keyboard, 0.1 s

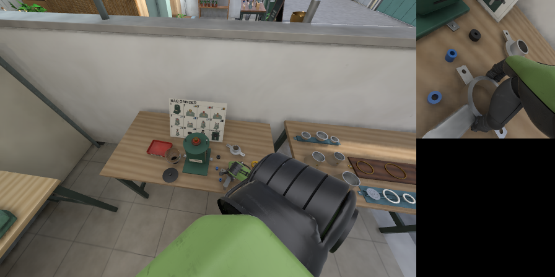R 153 865 357, 8 98 -19, 6 19 98, 74, tips 14 4 124, 24 94 126, 6 94 125, -10 43 56. Base. Head -40 53. Camera 893, 0 80 60, 100 0 0

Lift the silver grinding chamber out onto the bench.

> a2 s1 x15
